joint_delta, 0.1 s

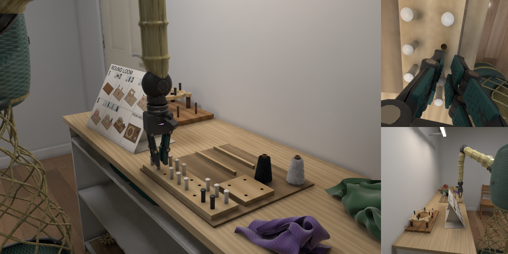R joints 135 36 -30 124 -41 -1 97, 413 -570 72, -1 0 -100, -98 21 1, 13. Torso joints 767. Base. Camera -97 -1460 521, 55 77 -33, 81 -58 -1

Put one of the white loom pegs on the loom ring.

R522497492507502488496494 B500500500
